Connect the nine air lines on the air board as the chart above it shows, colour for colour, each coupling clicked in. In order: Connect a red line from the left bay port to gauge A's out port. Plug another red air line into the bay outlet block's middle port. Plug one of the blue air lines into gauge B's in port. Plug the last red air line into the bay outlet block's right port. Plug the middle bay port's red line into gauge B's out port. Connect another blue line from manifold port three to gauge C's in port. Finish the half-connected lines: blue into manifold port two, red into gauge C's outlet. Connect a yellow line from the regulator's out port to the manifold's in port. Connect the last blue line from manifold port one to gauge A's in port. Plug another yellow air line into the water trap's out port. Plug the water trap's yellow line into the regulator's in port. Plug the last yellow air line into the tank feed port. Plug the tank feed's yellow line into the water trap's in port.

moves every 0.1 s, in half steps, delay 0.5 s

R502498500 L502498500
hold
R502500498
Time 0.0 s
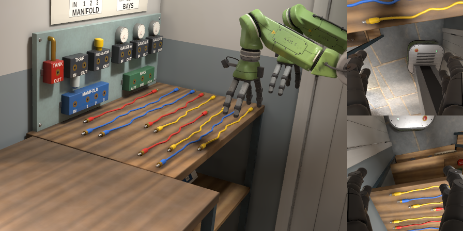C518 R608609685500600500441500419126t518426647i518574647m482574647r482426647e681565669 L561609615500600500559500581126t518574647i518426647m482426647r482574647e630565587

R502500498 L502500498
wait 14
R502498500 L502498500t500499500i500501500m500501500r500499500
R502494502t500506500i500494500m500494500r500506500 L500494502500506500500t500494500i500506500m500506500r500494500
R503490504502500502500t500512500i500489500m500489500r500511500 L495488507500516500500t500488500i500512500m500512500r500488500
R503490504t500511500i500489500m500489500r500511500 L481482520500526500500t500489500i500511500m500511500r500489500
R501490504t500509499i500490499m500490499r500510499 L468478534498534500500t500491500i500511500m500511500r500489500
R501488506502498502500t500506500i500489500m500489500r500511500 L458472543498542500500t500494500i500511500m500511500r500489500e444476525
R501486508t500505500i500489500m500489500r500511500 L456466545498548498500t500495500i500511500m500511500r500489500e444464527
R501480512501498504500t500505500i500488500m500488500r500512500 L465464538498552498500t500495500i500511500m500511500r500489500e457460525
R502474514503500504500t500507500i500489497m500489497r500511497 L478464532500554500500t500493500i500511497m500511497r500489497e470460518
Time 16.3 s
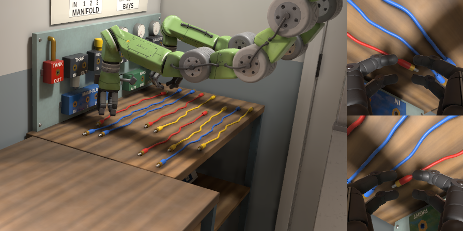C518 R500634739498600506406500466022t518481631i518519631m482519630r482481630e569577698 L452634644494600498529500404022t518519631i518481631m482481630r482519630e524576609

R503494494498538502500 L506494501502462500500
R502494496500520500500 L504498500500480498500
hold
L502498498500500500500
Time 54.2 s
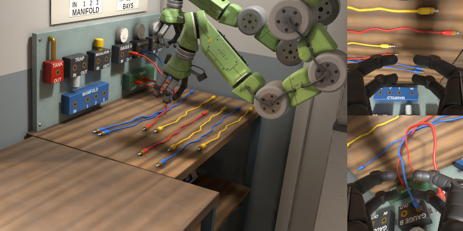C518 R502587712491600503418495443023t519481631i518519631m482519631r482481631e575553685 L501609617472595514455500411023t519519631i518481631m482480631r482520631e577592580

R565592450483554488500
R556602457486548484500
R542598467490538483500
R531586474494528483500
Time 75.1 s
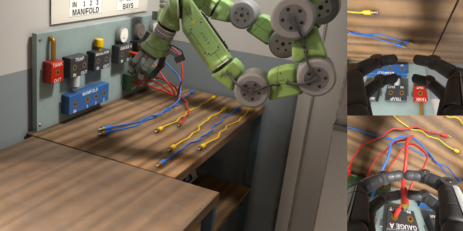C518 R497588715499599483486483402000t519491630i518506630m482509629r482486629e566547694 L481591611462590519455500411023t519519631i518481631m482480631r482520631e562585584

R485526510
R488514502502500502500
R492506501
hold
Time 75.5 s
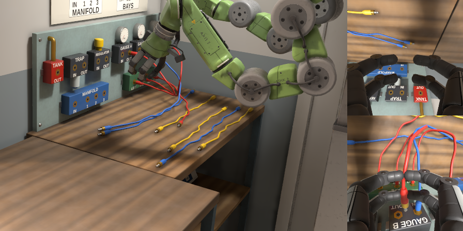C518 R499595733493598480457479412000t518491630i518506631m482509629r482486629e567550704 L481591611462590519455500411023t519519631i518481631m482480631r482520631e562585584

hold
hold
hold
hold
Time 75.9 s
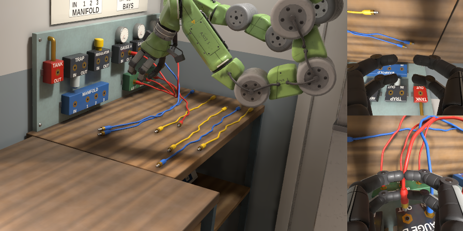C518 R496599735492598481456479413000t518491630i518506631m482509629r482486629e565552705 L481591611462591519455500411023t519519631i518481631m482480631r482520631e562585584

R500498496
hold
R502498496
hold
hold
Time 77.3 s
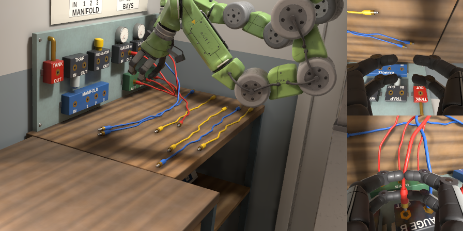C518 R492599735491598481454479414000t518491630i518506631m482509629r482486629e562550707 L481591611462591519455500411023t519519631i518481631m482480631r482520631e562585584

hold
R494498503
R485496506
R479494509
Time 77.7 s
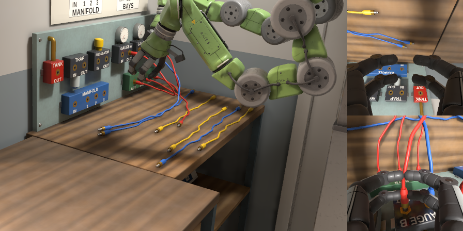C518 R490599737491598481454479414000t518491630i518506631m482509629r482486629e560549708 L481591611462590519455500411023t519519631i518481631m482480631r482520631e562585584

R481496510i500470474
R483494508
Rm500473479
R492496503t500520484
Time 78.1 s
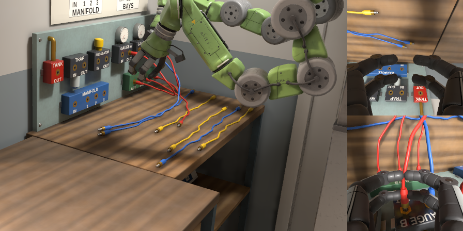C518 R489599737491598481454479414000t518491630i518506631m482509629r482486629e559548708 L481591611462590519455500411023t519519631i518481631m482480631r482520631e562585584

R496498501
R502500498
R506500497
R506500497
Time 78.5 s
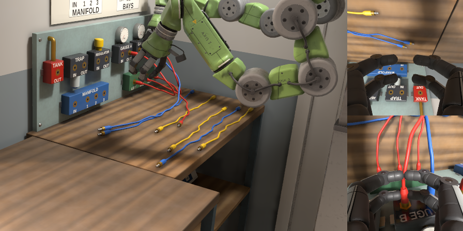C518 R487599738491598481454479414000t518491630i518506631m482510629r482487629e557545710 L482591610462590519455500411023t519519631i518481631m482480631r482520631e562585584

hold
R502498498
R498498500
hold
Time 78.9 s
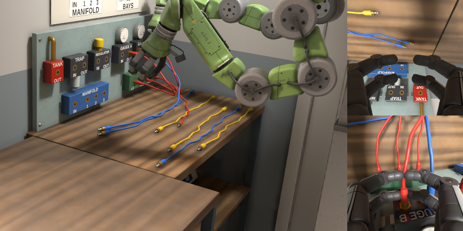C518 R487599738490598482454479414000t519491630i518506631m482509629r482487629e558547709 L481591611462591519455500411023t519519631i518481631m482480631r482520631e561585584

hold
hold
Rt500519485i500471475 L502500500
Rt500513490i500479483m500480487r500522487
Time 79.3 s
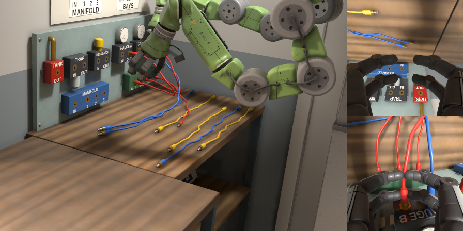C518 R487599738490598481454479414000t519491630i518506631m482509629r482487629e558547709 L481591611462590519455500411023t519519631i518481631m482480631r482520631e562585584

Rt500500497i500497495m500496497r500507497 L502500498
Rt500491500i500511499m500508501r500496501
Rt500490500i500513500m500510501r500494501
Rt500491501i500514501m500510502
R502494498t500497501i500506501m500505501 L500502502500496500500
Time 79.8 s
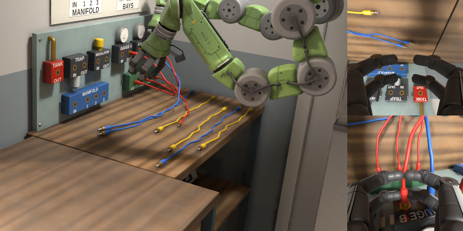C518 R487599738491598481454479414000t519491630i518506631m482509629r482486629e558547709 L482591611462590519455500411023t519519631i518481631m482480631r482520631e562585584

R506488499i500501500m500501500 L498506504498492498500
R514478500t500501500m500499500 L495512505499486496500
R520470498500502500500i500499500r500501500 L495518509499480494500
R531464498500508498500e517498496 L490524515497474492500
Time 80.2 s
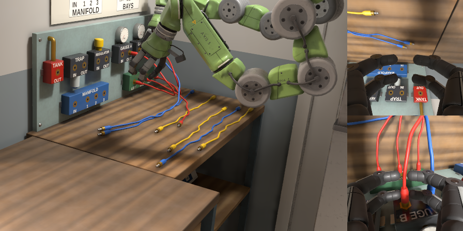C518 R487599738490598481454479414018t519482630i518516630m482517630r482482630e558547709 L482592611462591519455500411023t519519631i518481631m482480631r482520631e562585583

R540462499502518498500 L486530518497468492500
R550470506502532496500 L483536520497462490500
R555480513503544494500e537514493 L483542520498460488500
R556488519505554493500 L483542522499458488500
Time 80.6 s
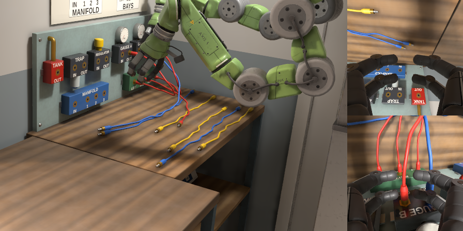C518 R488595738490598481454479414023t519481631i518520630m482520631r482480630e559545709 L480594612463592515463500407023t519519631i518481631m482480631r482520631e561585585

R554496521505560493500 L481542522502456486500
R554500523505564491500 L479544522504456486500
R554508523503564490500e525518495 L481544522503458488500
R552524523503562490500 L481544522503458488500
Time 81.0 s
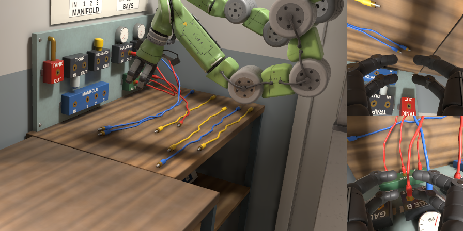C518 R496589739489598485439481423022t519481631i518519630m482519631r482481630e567548706 L477601616468595504487500401023t519519631i518481631m482480631r482520631e556583589

R550544522501558490500 L479542520506456487500
R548570522501556490500 L479542520507456489500
R544592520501554490500 L481542520509458489500
R542606519501550492500 L484540518509462491500
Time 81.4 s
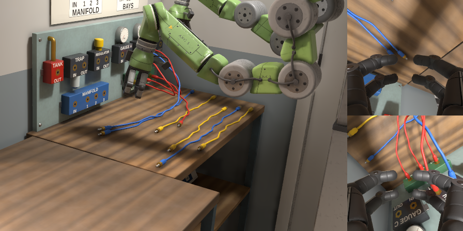C518 R508588744489599495410488457022t519481631i518519630m482519631r482481630e575551704 L473612620479598496520500402023t519519631i518481631m482480631r482520631e549580593

R540610517499546494500 L484536516509464493500
R535604512499538494500 L486530512509470495500
R525590509500528496500 L491522511507476495500
R516566504500516498500 L493516507504482497500
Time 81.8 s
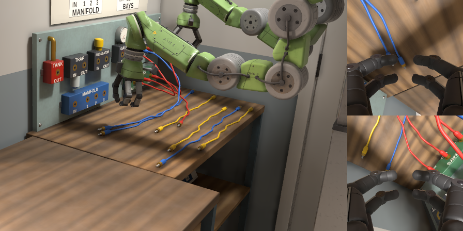C518 R518600749494600499400494500022t519481631i518519630m482519631r482481630e581560703 L468621625491599494551500414023t519519631i518481631m482480631r482520631e541577597

R508538501502508500500 L496512503504488499500
R504518499
hold
hold
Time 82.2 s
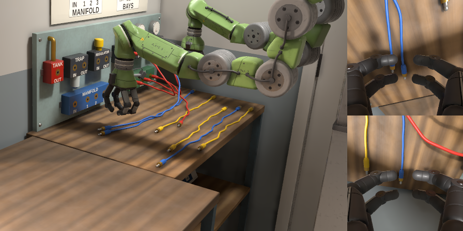C518 R526623753500600499405500531022t519481631i518519630m482519631r482481630e584571702 L465629629498600498571500430023t519519631i518481631m482480631r482520631e536576599

hold
hold
hold
hold
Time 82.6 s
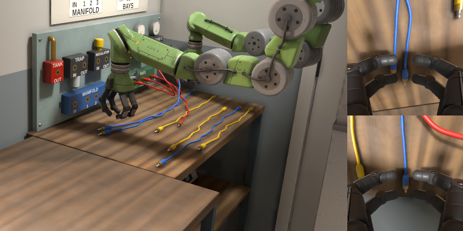C518 R527631753500600500407500537022t519481631i518519630m482519631r482481630e585573702 L464631630500600500576500435023t519519631i518481631m482480631r482520631e535576599

L500500496
hold
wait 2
R502508500 L497510492
R502520500 L490522485500498500500
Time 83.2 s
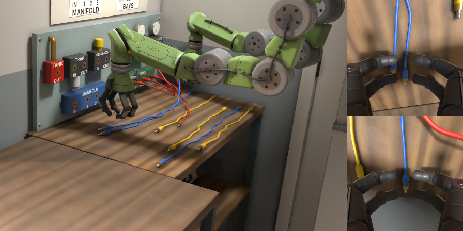C518 R527631753500600500407500536022t519481631i518519630m482519631r482481630e585573702 L464631630500600500576500435023t519519631i518481631m482480631r482520631e535576599

R500534500500502500500 L485536478
R500544498 L485542476
R502542498500502500500 L495534479
R502534498 L506518483
R502524498 L518508482
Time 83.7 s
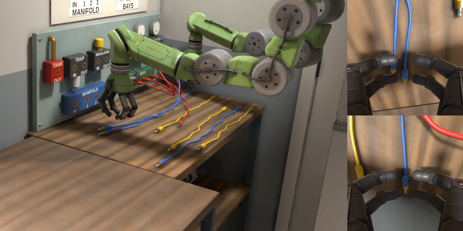C518 R527633753500600500407500536022t519481631i518519630m482519631r482481630e585574702 L463633629500600500576500435023t519519631i518481631m482480631r482520631e534577598

R504516499 L525502481
R502506498 L522500483
L516502488500496500500
R502504498 L504508497500490500500
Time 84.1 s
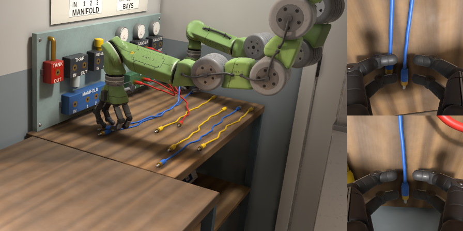C518 R527642754501600500407501538022t519481631i518519630m482519631r482481630e585578702 L460641625500600500577500436023t519519631i518481631m482480631r482520631e533580596

L496512503500484500500
L493514505498486500500
Rr500499501 L496508503500488500500
Ri500500501 L500504502
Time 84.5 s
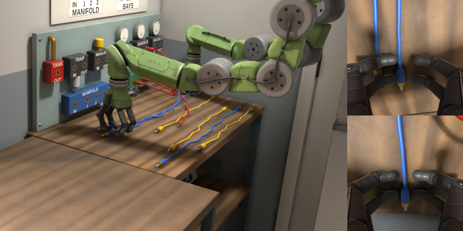C518 R527644754500600500407500538022t519481630i518519630m482519630r482481630e585579702 L465642621500600500577501436023t519519631i518481631m482480631r482520631e538583594

L502502500500498500500
hold
Rt499500501m500500501
Rt500502501i500498501m500498501r500502501 Lt500498500i500503500m500503500r500497500
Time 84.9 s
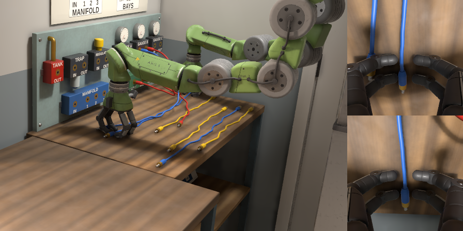C518 R527644754500600500407500538022t519481630i518519630m482519630r482481630e585579702 L464644621500600500582500443023t519519631i518481631m482480631r482520631e537583595

Rt500505500i500495500m500495500r500505500 Lt500496500i500505500m500505500r500495500
Lt500496500
Rt500504500i500495500m500495500r500505500 Lt500496500i500505500m500505500r500495500
Rt500503500i500495500m500495500r500505500 Li500505500m500505500r500495500
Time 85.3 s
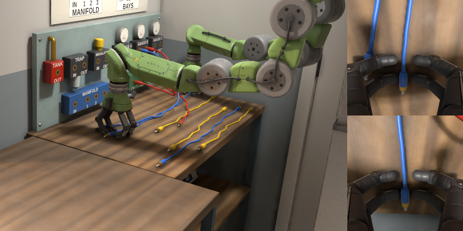C518 R527644754500600500407500538022t519481630i518519630m482519630r482481630e585579702 L464644622500600500584500446022t519519631i518481630m482481631r482519630e536582595

Ri500495500m500500501r500500501 Lt500497500i500505500m500505500r500495500
Rt500503500i500495500m500501500r500499500 Lt500497500i500505500m500499500r500501500
Rt500504500i500495500 Lt500496500i500505500
Ri500495500 Lt500496500i500505500
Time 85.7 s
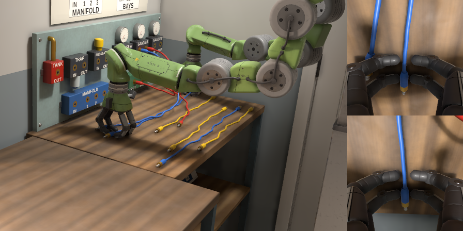C518 R527644754500600500407500538013t518486630i518514630m482515630r482485630e585579702 L464644622500600500584500446014t519515630i518485630m482485630r482515630e536582595

Rt500504500i500495500 Lt500496500i500505500
Rt500500499i500499500m500499500r500501500 Lt500496500i500505500
Rt500507495i500488492m500487494r500513494 Lt500497497i500507496m500506497r500494497
Rt500515489i500477483m500477485r500523485 Lt500489491i500518487m500518489r500482489
